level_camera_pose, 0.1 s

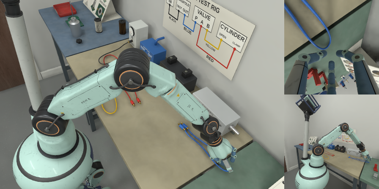R 379 858 417, 53 82 -22, 73 -57 -38, 29, tips 0 -23 146, 19 11 146, -20 11 147. Base. Camera 924, 2 73 68, 100 -2 0
R595714354553582478573443462029t500500500i500500500m500500500 B500500500

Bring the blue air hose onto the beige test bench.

R593715355541587473581451467029i500500501
